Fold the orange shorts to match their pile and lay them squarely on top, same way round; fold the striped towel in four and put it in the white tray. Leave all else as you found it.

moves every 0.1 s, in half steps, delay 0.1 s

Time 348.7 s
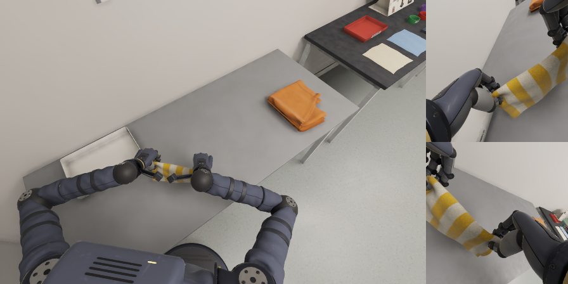C559 R485709342499600510493490599004t518528624i522547625m504546625r488547621l473549609e562690295 L438709346501599510479510403006t515462623i522442625m504441626r488447622l472446609e354677297

R497496508503494501500 L496498493500494500500
R500498504502496499500 L498498496500496500500
R501500502500498500500
hold
hold
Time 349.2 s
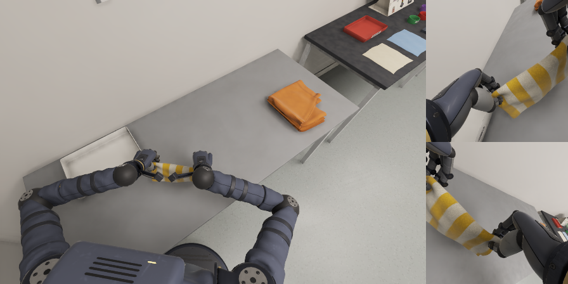C559 R485708343499599510490490599004t518528624i522547625m504546625r488547621l473549609e562690295 L437708345502599510483511402006t514462623i522442625m504440626r488447622l472446609e354677297

hold
hold
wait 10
B502500506
B504500518
B507500531
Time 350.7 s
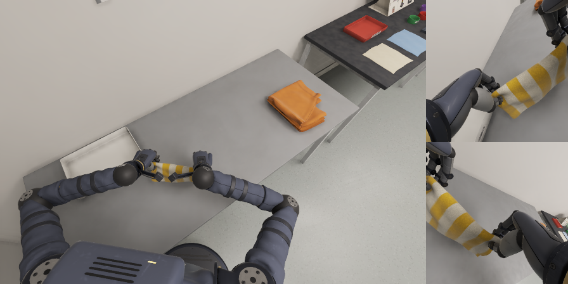C559 R483708344498599511489489599004t518528624i522547625m504546625r488547621l473549609e561690298 L436708345501599511484511402006t514462623i522442625m504440626r488447622l472446609e353677295

R496500500 L496500500 B510500543
B513501554
L496500500 B515501563
Lm501509497 B516501568
R498498501 B517501572
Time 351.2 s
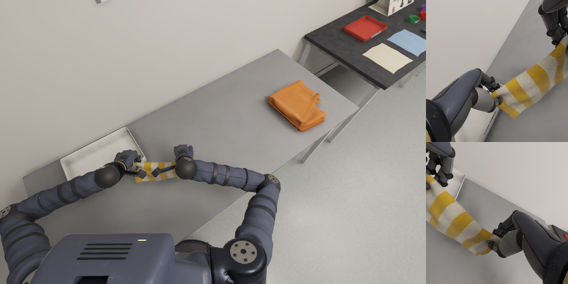C559 R459708352496599510470489595004t519528624i522547625m504546625r488547621l473549609e542690324 L412708344499599511503511401006t513462623i522443625m504440626r488447622l472446609e339677277

Ll500501500 B518501575
Lm500509496 B518501575
R499500498 Li499510496 B517501572
B516501568
B514501561
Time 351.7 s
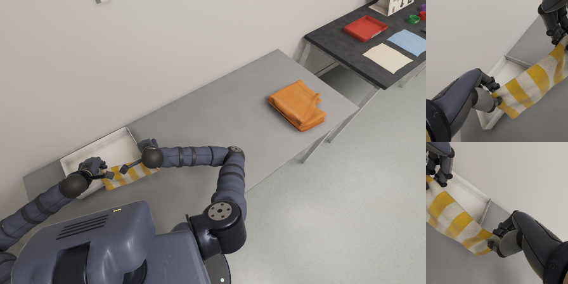C559 R418708355494599508443490582003t520528624i522548625m504545625r488547621l473549609e510690351 L376709333496599510533510406006t512463623i522443625m504441626r488447622l472447609e328677250

B512501552
B510501541
R503500501 L503500501t505482494 B508500529
B504500516
R505500502 L504500503
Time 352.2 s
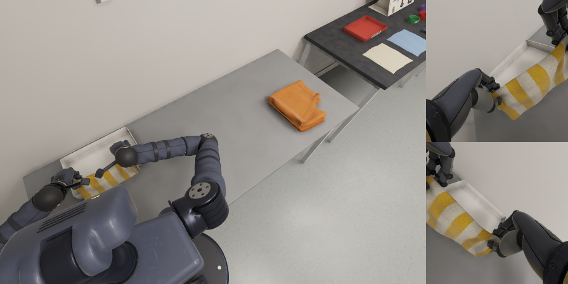C559 R400708352493599508432490573003t520528624i522548625m504545625r488547621l473549609e491690361 L361709325495599509545511411005t512462623i522444625m504441626r488447622l472447609e325677235

L504498500m500509496r500502499
Lt505482493
R500498500
hold
hold
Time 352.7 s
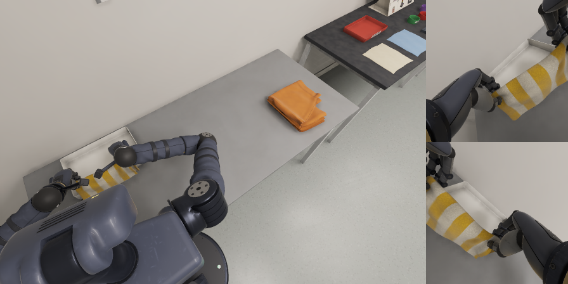C559 R401708352493599507432489573003t520528624i522548625m504545625r488547621l473549609e491690361 L362709325495599509545511412005t512462623i522444625m504441626r487448622l472447609e325677236

hold
hold
hold
hold
hold
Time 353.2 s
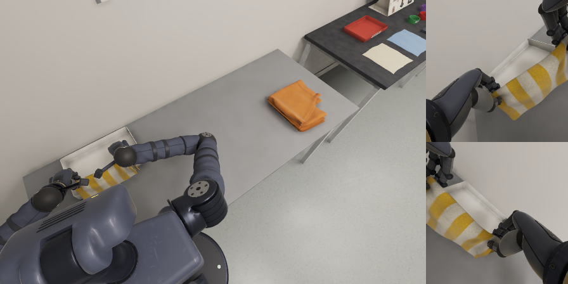C559 R401708352493599507432489573003t520528624i522548625m504545625r488547621l473549609e491690361 L362709325495599509545511412005t512462623i522444625m504441626r487448622l472447609e325677236

hold
hold
hold
hold
hold
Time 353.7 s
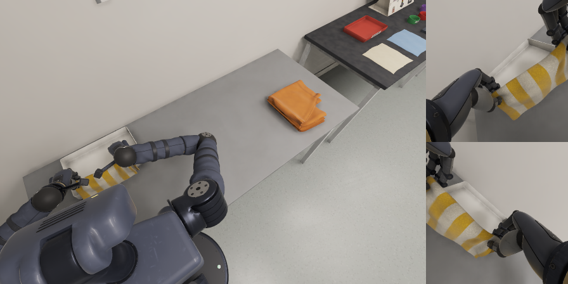C559 R401708352493599507432489573003t520528624i522548625m504545625r488547621l473549609e491690361 L362709325495599509545511412005t512462623i522444625m504441626r487448622l472447609e325677236

hold
hold
hold
hold
hold
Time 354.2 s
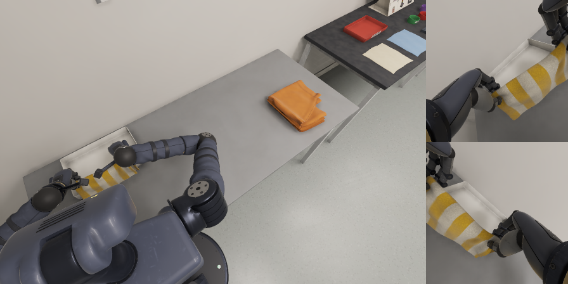C559 R401708352493599507432489573003t520528624i522548625m504545625r488547621l473549609e491690361 L362709325495599509545511412005t512462623i522444625m504441626r487448622l472447609e325677236

hold
hold
hold
hold
hold
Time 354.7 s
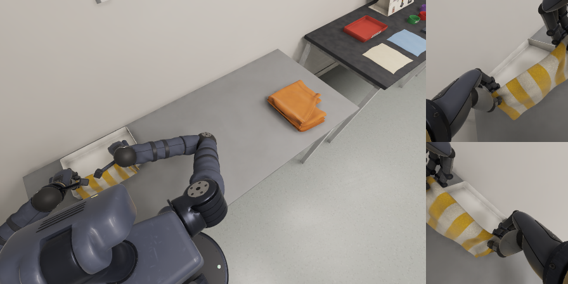C559 R401708352493599507432489573003t520528624i522548625m504545625r488547621l473549609e491690361 L362709325495599509545511412005t512462623i522444625m504441626r487448622l472447609e325677236

R504500494 L505500493
R509502487499500498500 L509500487497500499500
R511504481498498496500 L511502481
R511504481498498496500 L512504480497500499500
R512506480498498496500 L512506480496500500500
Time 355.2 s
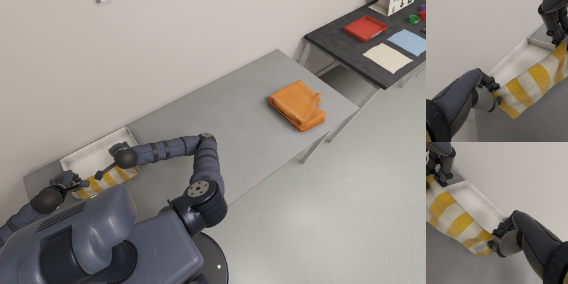C559 R402709349494600507432491572003t520528624i522548625m504545625r488547621l473549609e491690360 L363709321495600508545509411005t512462623i522444625m504441626r487448622l472447609e325678234

R512508480498498496500 L512506480496500500500
R514512479498500496500 L514512479496500497500
R515516477496500497500 L516516478496500497500
R512522480496500496500 L512522480496500497500
R509526487496500496500 L509526487496500497500
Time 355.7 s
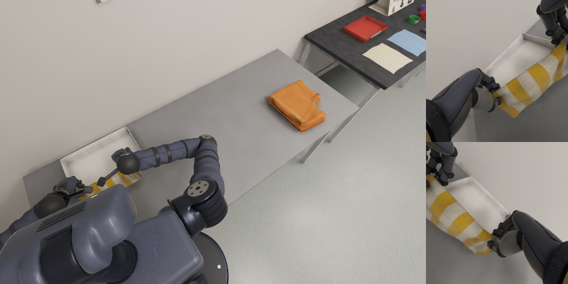C559 R406713343497600504431495572003t520528624i522547625m504545625r488547621l473549609e492693359 L368713315497600504545505411005t512462623i522444625m504441626r487448622l472447609e325679232

R503530496494500496500 L503530496494500496500
R496530506494500496500 L496528506493500495500
R490518516494498496500 L490518516494500496500
R485506523 L484506522496500497500
R481500530499500498500 L480500528
